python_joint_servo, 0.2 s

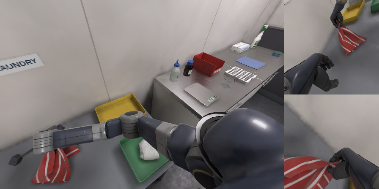R joints -19 60 -66 57 15 -69 63, 544 189 122, 8 2 -100, 97 22 9, 1, tips 17 41 123, 21 57 125, 4 58 125, -12 54 122, -27 55 109. L joints 83 48 -53 75 71 -88 -62, 428 482 136, 0 0 -100, -81 59 0, 43, tips 15 -18 124, 21 -76 125, 4 -76 126, -13 -76 122, -28 -78 109. Torso joints 642. Base. Head -32 44. Camera 103 -41 707, 60 -38 -70, -53 -85 0
right.servo_j([-0.338, 1.039, -1.158, 0.993, 0.267, -1.203, 1.108])
right.gripper.move(0.001)
right.move_thumb(0.017, 0.041, 0.123)
right.move_index(0.021, 0.057, 0.125)
right.move_middle(0.004, 0.058, 0.125)
right.move_ring(-0.012, 0.054, 0.122)
right.move_little(-0.027, 0.055, 0.109)
left.servo_j([1.451, 0.839, -0.923, 1.303, 1.247, -1.543, -1.089])
left.gripper.move(0.043)
left.move_thumb(0.015, -0.018, 0.124)
left.move_index(0.021, -0.076, 0.125)
left.move_middle(0.004, -0.076, 0.126)
left.move_ring(-0.013, -0.076, 0.122)
left.move_little(-0.028, -0.078, 0.109)
torso.move(0.642)
base.move(0.000, 0.000, 0.000)
head.move(-0.563, 0.774)

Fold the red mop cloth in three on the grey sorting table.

right.servo_j([-0.309, 1.022, -1.163, 1.003, 0.268, -1.176, 1.082])
right.gripper.move(0.000)
right.move_thumb(0.017, 0.051, 0.119)
right.move_index(0.021, 0.049, 0.122)
right.move_middle(0.004, 0.054, 0.124)
right.move_ring(-0.012, 0.053, 0.121)
left.servo_j([1.452, 0.839, -0.923, 1.302, 1.247, -1.543, -1.090])
left.move_index(0.021, -0.077, 0.125)
